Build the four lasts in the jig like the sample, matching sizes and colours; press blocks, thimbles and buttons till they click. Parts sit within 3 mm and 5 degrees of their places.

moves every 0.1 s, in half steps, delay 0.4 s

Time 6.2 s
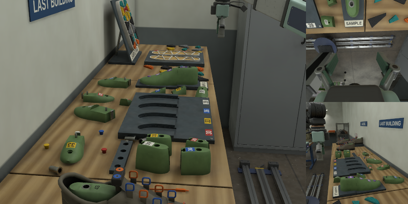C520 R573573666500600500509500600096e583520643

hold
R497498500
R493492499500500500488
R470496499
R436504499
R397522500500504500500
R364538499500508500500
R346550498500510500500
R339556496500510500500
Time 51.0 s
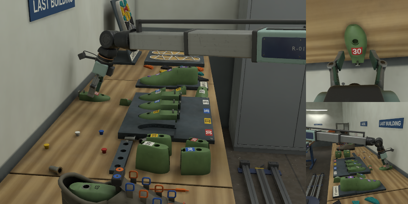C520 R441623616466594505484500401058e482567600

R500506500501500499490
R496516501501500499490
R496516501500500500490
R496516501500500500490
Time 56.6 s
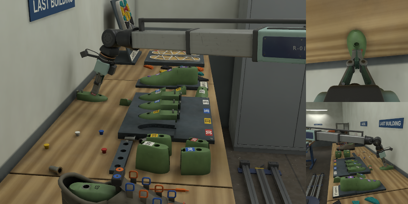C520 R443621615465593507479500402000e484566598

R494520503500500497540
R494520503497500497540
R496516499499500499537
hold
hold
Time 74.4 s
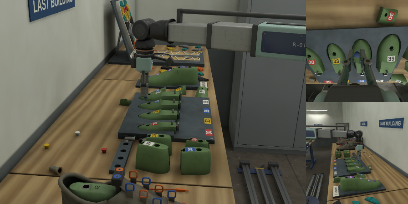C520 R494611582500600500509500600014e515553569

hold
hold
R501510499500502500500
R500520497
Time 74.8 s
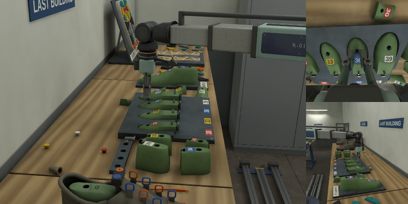C520 R496614584500600500509500600014e517556572

R500528497
R499528499
R500520500
hold
hold
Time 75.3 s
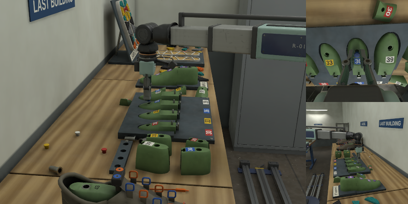C520 R496615584500600500510500600014e517557572

hold
hold
R500498500500500500513
hold
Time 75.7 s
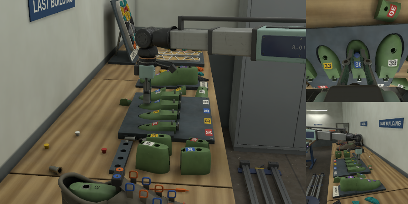C520 R496618584500600500510500599014e517560572

hold
hold
hold
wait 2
R500496500500500500472
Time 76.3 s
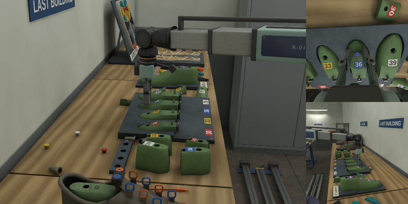C520 R496618584500600500510500599027e517560572

hold
R497500500
R496510501501500499500
R496522501
R497532500
R500532500
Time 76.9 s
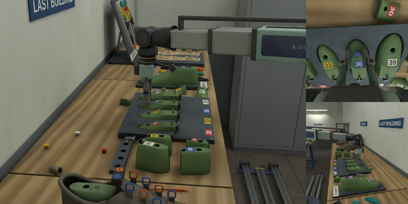C520 R496618584500600500510500599028e517560572

R500532500
hold
hold
hold
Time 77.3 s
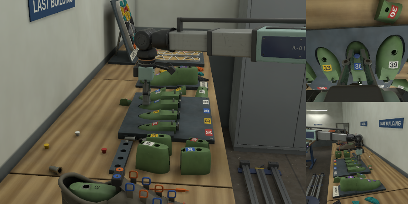C520 R495620584501600501510499599015e516561572

R501512501500498500513
R501494501
R501490501
hold
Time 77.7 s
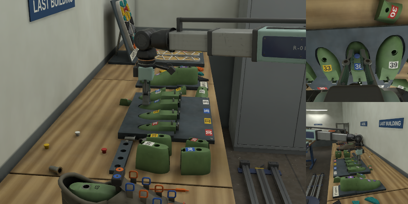C520 R495620584501600501510499599015e516562572

hold
hold
R500498500
hold
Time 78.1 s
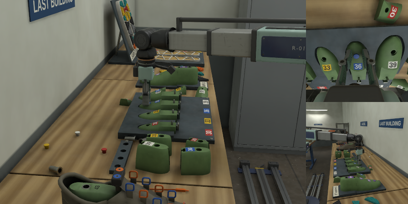C520 R495619584501600500509499600028e516561572

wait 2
R500498500500500500472
R500496500
R500500500
R500508500
R500522500
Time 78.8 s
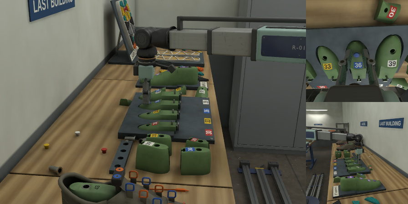C520 R495619584501600501509499600028e516560572

R500532500
R500534500
R500536500
hold
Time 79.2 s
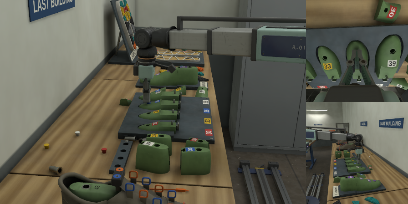C520 R495619584501600501509499600000e516560572

hold
R503534500
hold
hold
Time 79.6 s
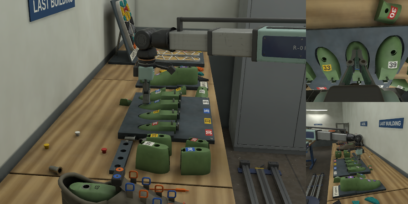C520 R495620584500600501509499600000e516561572

R500510497
R494486492499502499528
R476476471
R450470446499502501500
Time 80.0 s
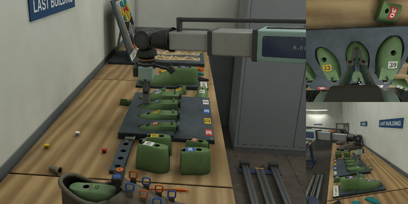C520 R495620584501600501509499600000e516561572

R421474418499506501500
R401482398500510500500
R388488386500512500500
R384492378500512500500
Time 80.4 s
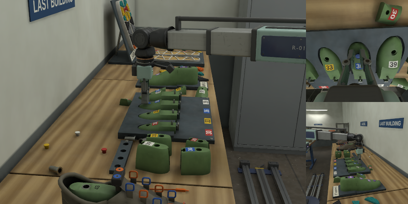C520 R493618582501600500510499599026e515560571

R382494377500510500500
R380496377499510501500
R380496377499510501500
R384498378499510501500
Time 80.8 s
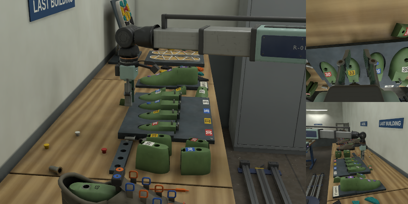C520 R478615567501600501515499599034e502557559

R392500387500510500500
R405502399500510500500
R420508416
R434514433
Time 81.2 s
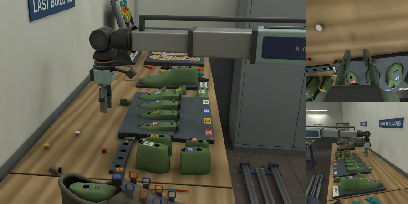C520 R459614548501600500520499598034e485556543

R456518454499502501500
R474520475
hold
R496508496
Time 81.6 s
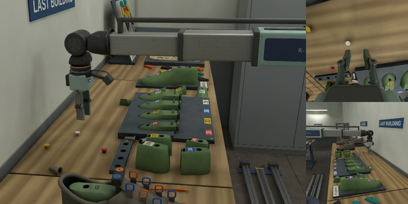C520 R444614533502600501525499597034e469556529

hold
hold
hold
R500506500
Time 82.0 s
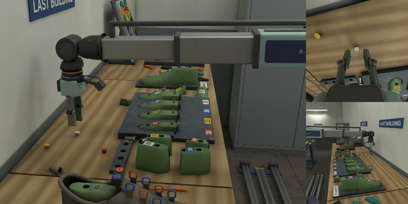C520 R440617528501600500526499597034e464559525

R500514500501500501500
R500532500
R500544500500500503500
R500544500
R500534500499500501466
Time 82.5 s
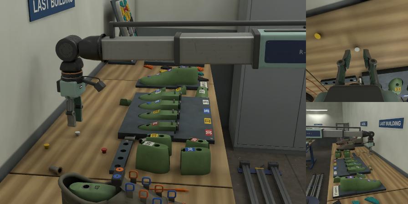C520 R440618528501600500526500597034e464559524

R501520501
R503510500
hold
hold
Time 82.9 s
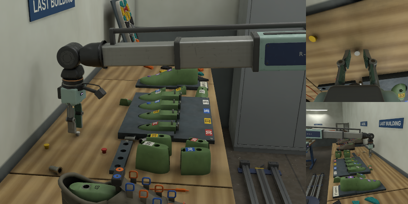C520 R440624528500600500526500597034e464564524

hold
hold
hold
R503498503
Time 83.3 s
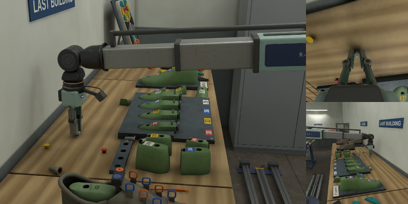C520 R440625528499600500526500597014e465566525

R507490510
R525480535
R545470566500498500500
R569466601500494500500
R585468625500492500500
R597472639501490499500
R600476644501490499500
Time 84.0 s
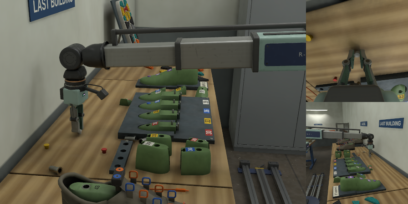C520 R442623531500600500526500597014e466565526

R600476647501490499500
R600476647500492500500
R600476647500492500500
R602476647500492500500
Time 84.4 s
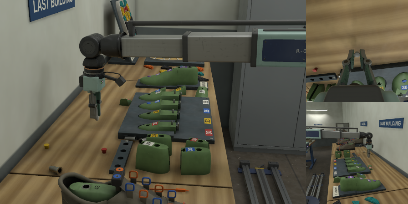C520 R455619550500600500521500598014e477561541

R602478647501490499500
R600478644501490499500
R592482635503490500500
R582486622503492500500
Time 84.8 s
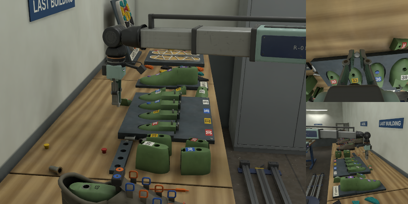C520 R469615570499600500517501598014e492557561

R572492604
R559500585501496499500
R540510559
R523516534
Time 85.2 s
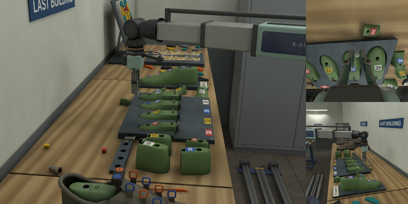C520 R486612595500600500511500599014e506554580

R510514515500500500500
hold
hold
hold
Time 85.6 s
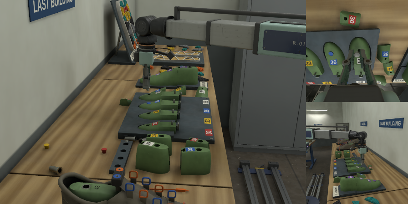C520 R495612608500600500509500600014e515554592

hold
R500510500499500499500
R500520500
R499526499500500497500
R499528499
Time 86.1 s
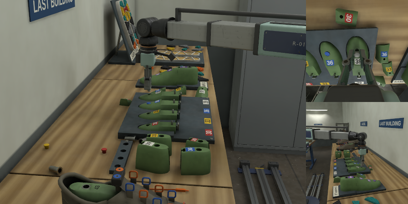C520 R496613609500600500509500600014e516555594

hold
R500510500
hold
hold
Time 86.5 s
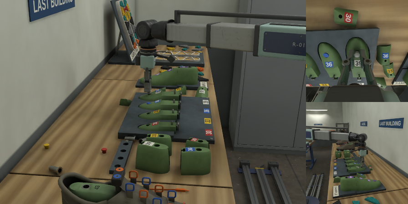C520 R496616609501600500509500600014e516557594

hold
R500500500500500500514
R500498500
hold
hold
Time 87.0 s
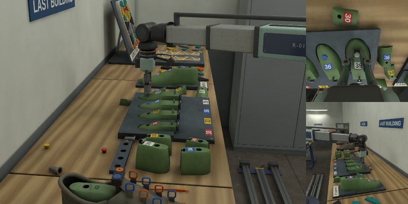C520 R496618609501600500509500600014e515559594

hold
hold
hold
R500498500500500500472
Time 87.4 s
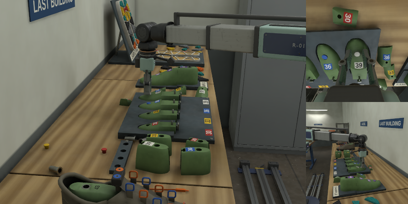C520 R496617609501600500509500600028e515559594

R499496501
R499502501
R496512501
R497526500499498501500
R497534500
R500534500
R500536500500500500500
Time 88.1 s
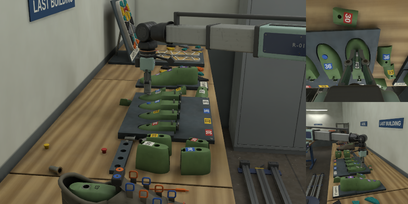C520 R496617609501600500509500600006e515559594

hold
hold
hold
R497504503
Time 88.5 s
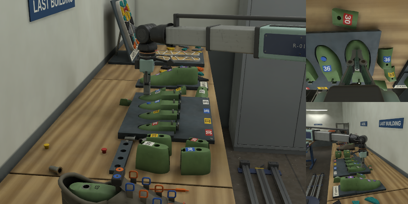C520 R495619609500600500509500600000e515561594

hold
hold
hold
hold
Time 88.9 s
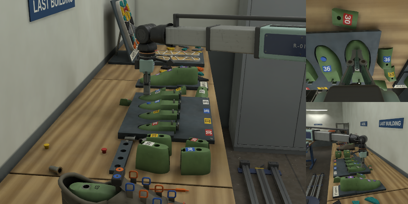C520 R495619609501600500509499600000e514561594

R499504501
hold
R499502499
R497496494
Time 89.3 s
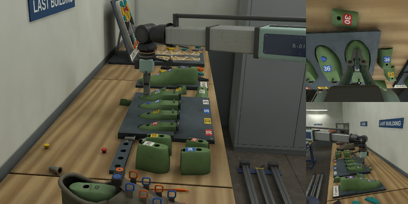C520 R495619609501600500509500600000e514561594

R493490479500500500528
R484484445
R475482406500502500500
R466484369500506500500
R460488344500508500500
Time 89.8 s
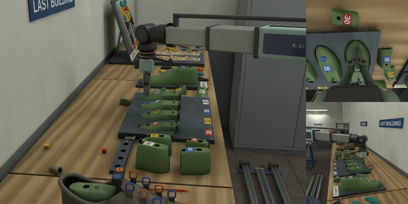C520 R495619609501600500509500600000e514560594

R455492331500510500500
R454496327500508500500
R454498324500508500500
R454498324500508500500
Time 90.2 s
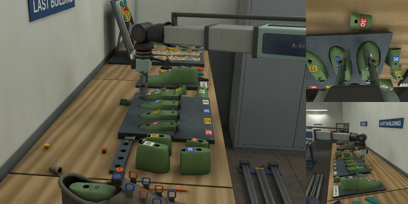C520 R491616597501600500510500600034e512558584

R454498324499508501500
R454498324499508501500
R454498324499508501500
R454498324499508501500
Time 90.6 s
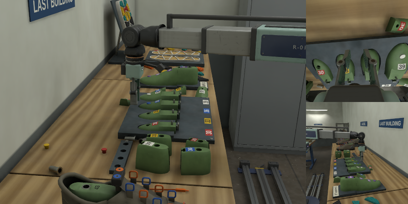C520 R484615571501600501514499599034e506557560

R452498325499508501500
R455500331499508501500
R458502345500508500500
R464504365499508499500
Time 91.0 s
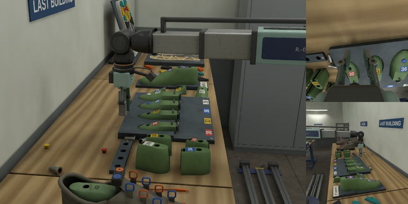C520 R476615543501600501519499598034e500557536

R470510384
R476514410
R485520441
R492518468499500501500
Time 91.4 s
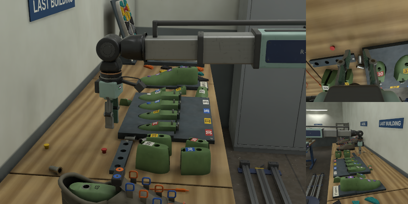C520 R469615517500600501523499597034e494557514

R496514487
hold
hold
hold
